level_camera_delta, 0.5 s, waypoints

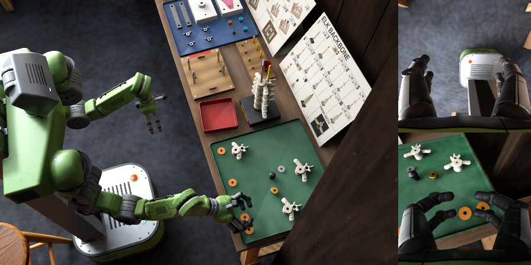R 83 1328 377, 80 61 2, 2 0 -100, 33, tips 18 -25 131, 18 24 130, -18 24 130, -18 -24 130. L -315 1481 876, 0 100 0, 28 0 -96, 126, tips 18 74 147, 18 -74 147, -18 -74 147, -18 74 147. Base. Camera 2196, -6 88 47, 100 7 0

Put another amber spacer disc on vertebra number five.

R501526500499500500489t500505500i500494500m500495500r500505500 L500500500 B500500500
